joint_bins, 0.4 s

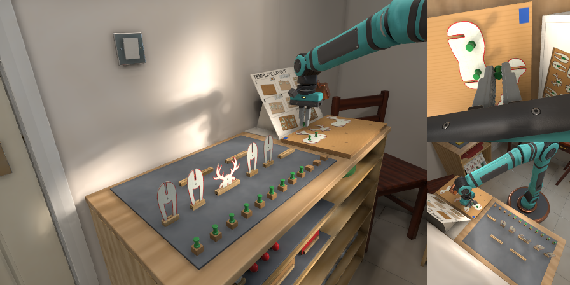R joints 16 10 96 0 73 53, 725 -188 76, 0 0 -100, 94 35 0, 11. Base. Camera 47 574 377, 83 -43 -35, -48 -88 -6

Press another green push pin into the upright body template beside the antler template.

130 135 126 128 123 126 0 128 128 128
